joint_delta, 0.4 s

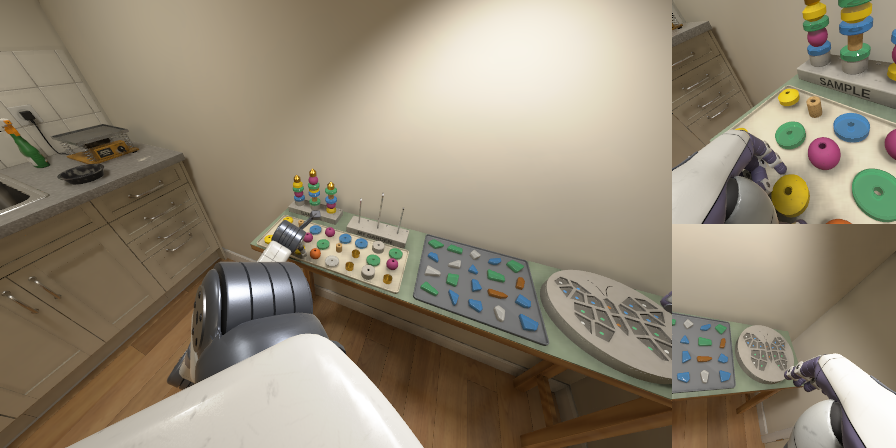R joints 117 15 -78 101 -98 101 -96, 477 31 424, 0 0 -100, 100 0 0, 96, tips 15 -12 123, 21 106 124, 4 106 125, -13 107 122, -28 104 102. L joints -28 18 53 120 6 -82 74, 229 641 22, 32 8 -94, 24 -97 0, 34, tips 15 -13 124, 15 -81 125, 6 -44 75, -10 -40 66, -22 -39 59. Torso joints 687. Base. Head 63 40. Camera 89 76 608, 35 68 -64, 89 -46 0

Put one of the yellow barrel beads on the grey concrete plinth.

R500498499498500500500500 L502495495490494513501501t500501500i500500500m500500499r500500500l500500500 B500500500 E500500
